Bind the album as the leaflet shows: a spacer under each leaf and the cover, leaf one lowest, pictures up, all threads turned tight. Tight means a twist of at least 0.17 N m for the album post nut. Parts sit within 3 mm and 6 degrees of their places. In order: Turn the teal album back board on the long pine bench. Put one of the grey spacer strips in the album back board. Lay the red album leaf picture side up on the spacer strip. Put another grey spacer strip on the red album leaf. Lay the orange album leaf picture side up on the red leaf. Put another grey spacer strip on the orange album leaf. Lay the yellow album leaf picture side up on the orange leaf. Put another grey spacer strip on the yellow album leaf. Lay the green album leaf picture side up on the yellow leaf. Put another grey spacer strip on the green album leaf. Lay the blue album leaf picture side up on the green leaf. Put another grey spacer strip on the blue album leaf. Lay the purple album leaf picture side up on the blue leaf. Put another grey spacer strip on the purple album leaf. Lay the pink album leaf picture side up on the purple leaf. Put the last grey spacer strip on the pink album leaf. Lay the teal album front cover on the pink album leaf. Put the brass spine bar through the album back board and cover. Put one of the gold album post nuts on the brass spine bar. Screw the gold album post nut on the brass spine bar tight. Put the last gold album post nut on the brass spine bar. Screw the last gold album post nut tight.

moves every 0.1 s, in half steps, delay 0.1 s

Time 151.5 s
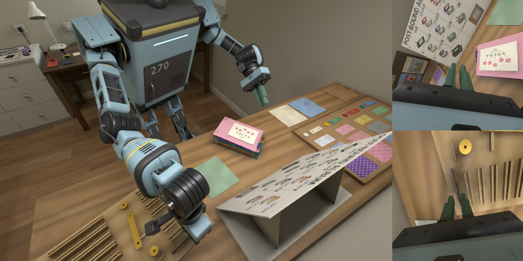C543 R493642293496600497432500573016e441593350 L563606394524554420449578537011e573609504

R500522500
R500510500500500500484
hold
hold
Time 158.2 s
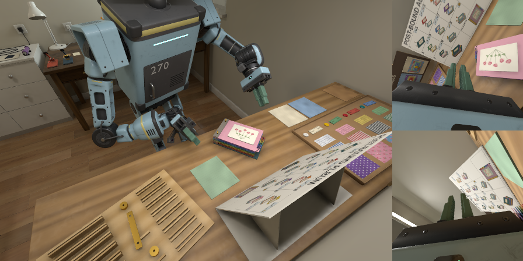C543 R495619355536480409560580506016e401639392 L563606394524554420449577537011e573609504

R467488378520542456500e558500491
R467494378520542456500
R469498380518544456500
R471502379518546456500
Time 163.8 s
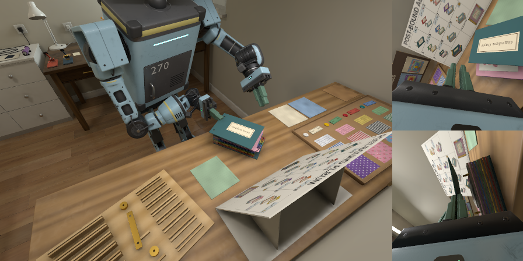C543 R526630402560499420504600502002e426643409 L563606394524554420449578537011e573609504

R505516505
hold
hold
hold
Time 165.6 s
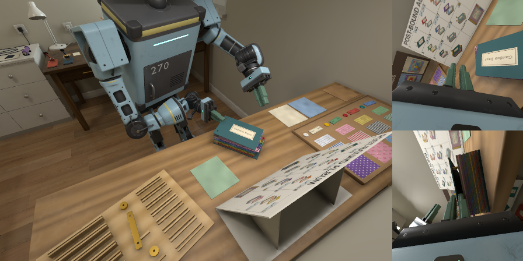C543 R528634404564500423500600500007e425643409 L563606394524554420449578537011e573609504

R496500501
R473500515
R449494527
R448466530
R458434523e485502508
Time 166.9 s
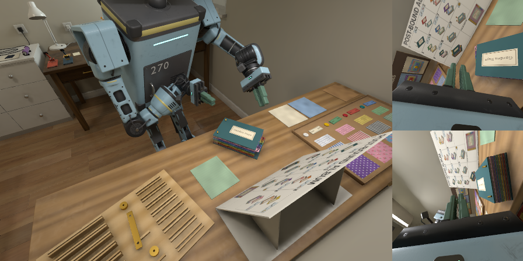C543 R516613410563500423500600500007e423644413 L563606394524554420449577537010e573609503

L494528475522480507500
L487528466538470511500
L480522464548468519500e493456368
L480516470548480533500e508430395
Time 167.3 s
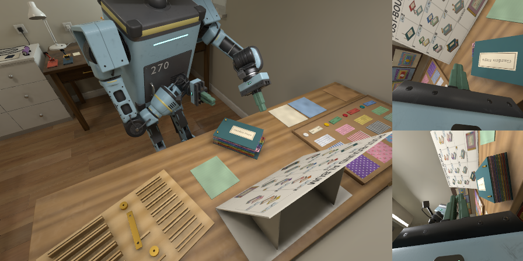C543 R516613411563500423500600500007e423644413 L561611388532572438437565543000e570605481

L485514481543496547500e503444433
L488516493531516556500e496478470
L491518498517530558500e497502497
L497528505501540553500
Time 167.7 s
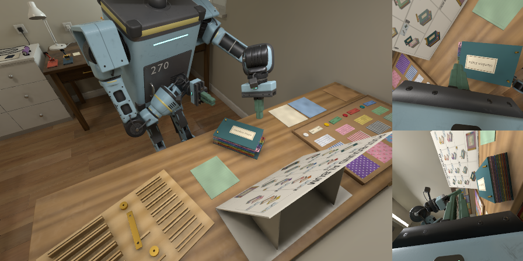C543 R516613410563500423500600500007e422644413 L558615384501593463423525559000e571599472

L502532508485546547500
L507544511473548538500
L507554511466548529500
L504560509472536520500
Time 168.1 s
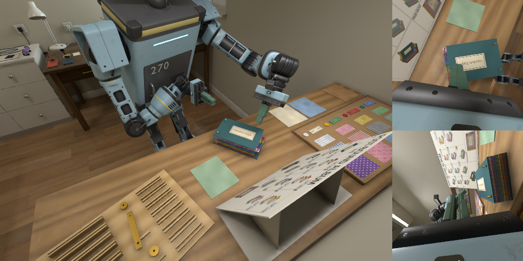C543 R516613411564500423500600500007e423644413 L558623386458581460443510581000e570606480

L501558506482522511500
L499538502491512504500
hold
L500500502500500500500
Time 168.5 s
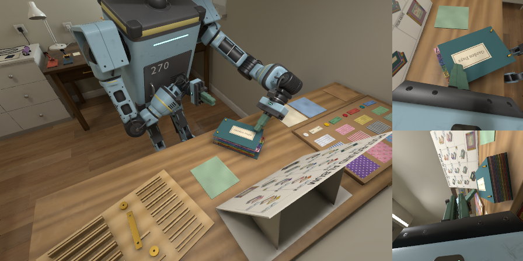C543 R516613410563500423500600500007e423644413 L559633387445572458455516588000e568610482

hold
L500502500
hold
L500504500
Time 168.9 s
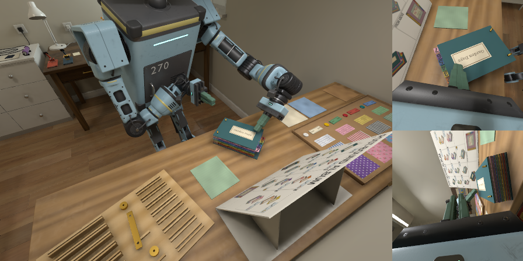C543 R516613411563500423500600500007e423644413 L559633387445572458454516588000e568610482

L500504500
hold
hold
R486506471505500497523
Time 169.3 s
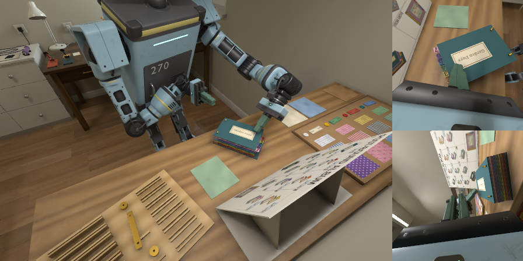C543 R516613411563500423500600500007e423644413 L559634387445573458454516588000e567611482

R472514439511500493500 L500502500
R464526414518494489500e433492431 L500504500
R464534402527488483500e413480411 L500504500
R467538395537482476500e401466404 L500504500
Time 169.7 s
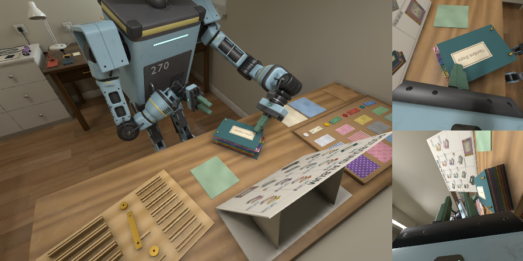C543 R510617396566504425506599511030e408642399 L559634387445573458454516588000e567611483

R469540396545478474500e393452404
R470542398549478475500e394438410 L498504500
R468540399554482478500e402424416 L500502498
R463536398558486485500 L500504500
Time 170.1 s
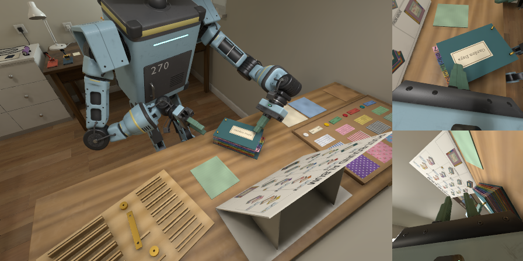C543 R503626373579513440520587546030e385629379 L559635387445573458454516588000e567611483

R461532395560492493500 L500504500
R454530394563502502500 L500504500
R448524396563510511500 L500506500
R446518400560520516500e470398440
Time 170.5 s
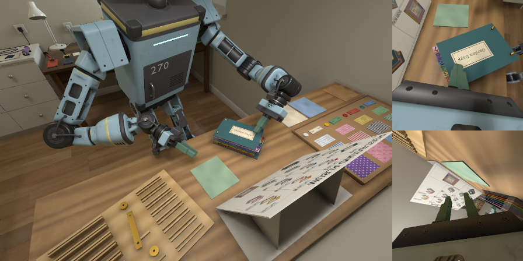C543 R494633350581535453522556580030e372608365 L559635387445572458454516588000e567611483

R442516403556528519500e482404447
R436514405554534525500
R431510408553540530500
R431506415550544533500 L500506500
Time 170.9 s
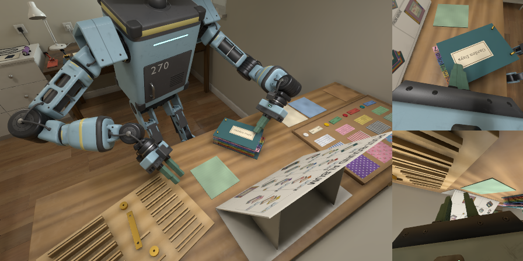C543 R480636328563565458536524590030e369590355 L559635387445572458454516587000e567611483

R430502419548546533500
R431498423546548534500
R430496429544548536500
R432500437542548535500
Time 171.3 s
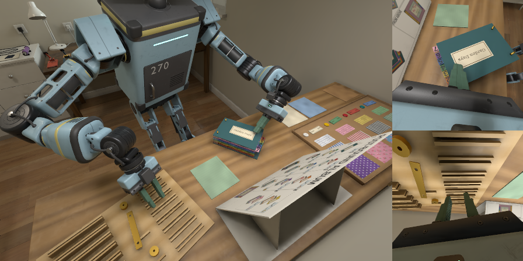C543 R464636310530591470563505577030e376588350 L559635387445572458454516587000e567611483

R438506442541548533500
R452520457538542525500e558498477
R468532473531532517500e547498484
R481526484519520510500
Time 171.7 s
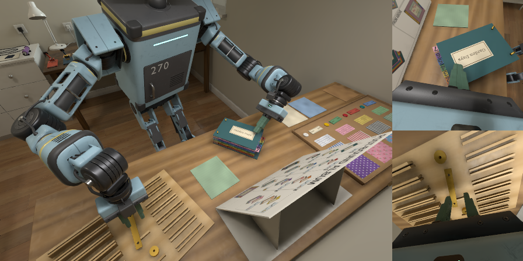C543 R452639299503600494585501553030e388588346 L559635387445572458454516588000e567611483

R495512495
hold
hold
hold
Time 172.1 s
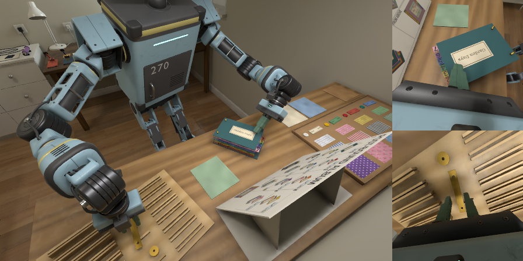C543 R450642298500600500587500548030e389588346 L559635387445572458454516587000e567611483

hold
hold
R501502498
hold
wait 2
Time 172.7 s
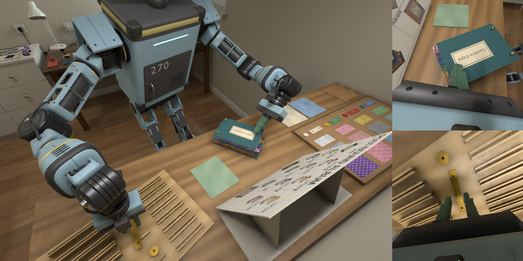C543 R451642298500600500587500549030e390588345 L559635387445572458454516588000e567611483

R500502500
R500506500498498499500
R500508500495498495500
R500510502493498496500
R500510502493498496500
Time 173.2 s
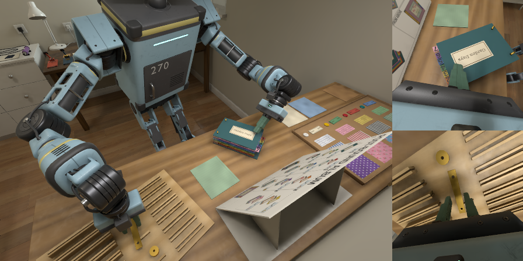C543 R451643298502600496587500550030e387589346 L559635387445572458454516588000e567611483

R500510500493498498500
R500510500495498497500
R502510500 L500508500
R502510500
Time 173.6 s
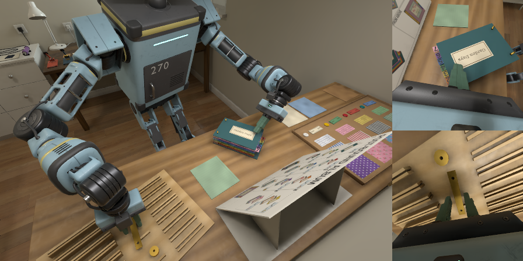C543 R451646298505600492586500551030e385589347 L559635387445572458454516587000e567611483

R501510498
R500512498
R501512498
R502510500
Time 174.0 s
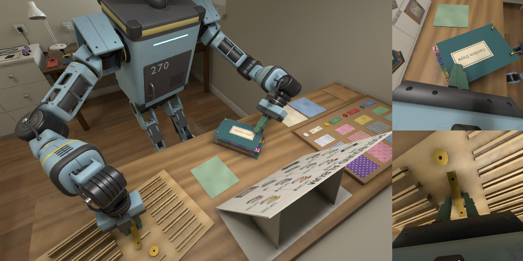C543 R451648298505600493586500551030e386590347 L559635387445572458454516587000e567611483

hold
hold
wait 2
R500500498500500500470
hold
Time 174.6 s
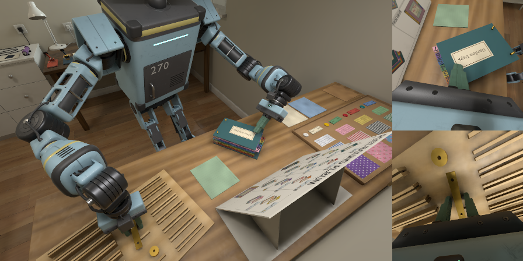C543 R451648298505600492586500551025e386590347 L559635387445572458454516587000e567611483

hold
hold
R502498501
R505480505500498500500
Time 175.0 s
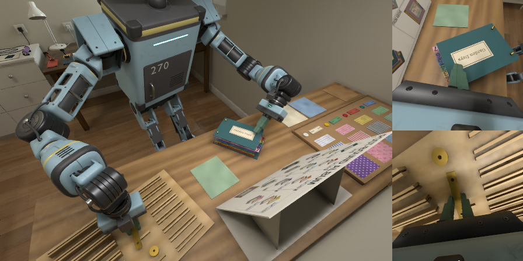C543 R451648298505600492586500551017e386590347 L559635387445572458454516587000e567611483

R511460510500494500500
R534458537500478502500 L500506502
R561470567501458504500
R576482586499448504500 L500508500
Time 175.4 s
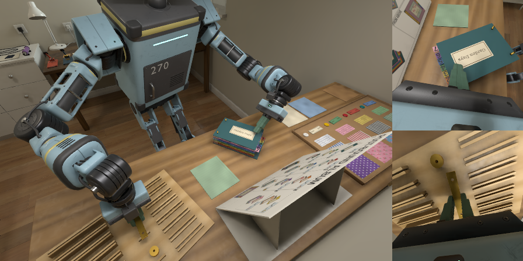C543 R458640306505600493576501565017e388589346 L559635387445572458454516587000e567611483

R581490591500446502500
R584494592500444502500e550512493
R583494590501442504500e558510493
R583492590501442504500e567512495
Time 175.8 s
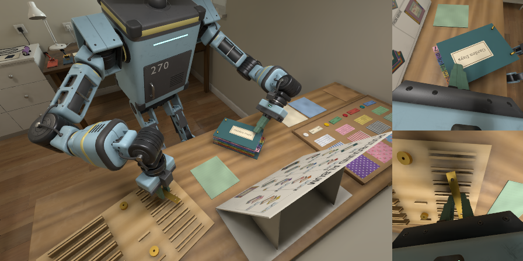C543 R476638326505600495541503591017e399592345 L559635387445572458454516587000e567611483

R583490590501444504500e574512498
R581488591500442502500
R581488591500442502500
R581488591501442504500
